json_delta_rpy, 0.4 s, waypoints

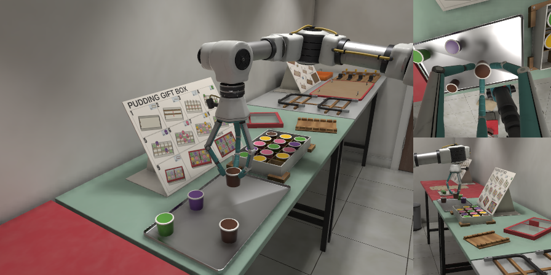R 531 65 100, -1 1 -100, -73 -68 0, 40, tips 0 -26 199, 23 14 199, -23 13 199. Base. Camera 204 710 482, 50 -79 -37, -85 -52 -4

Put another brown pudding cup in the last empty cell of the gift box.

{"arm": {"position": {"x": -35.4, "y": -159.9, "z": 10.9}, "rotation": {"roll": 1.7, "pitch": 6.2, "yaw": -24.2}, "grip": 0.14, "thumb": {"thumb_x": 0.0, "thumb_y": 6.8, "thumb_z": -1.4}, "index": {"index_x": -9.7, "index_y": -5.6, "index_z": -2.7}, "middle": {"middle_x": 9.7, "middle_y": -5.8, "middle_z": -2.8}}, "base": {"forward": 0.0, "left": -0.2, "turn_left": 0.0}}
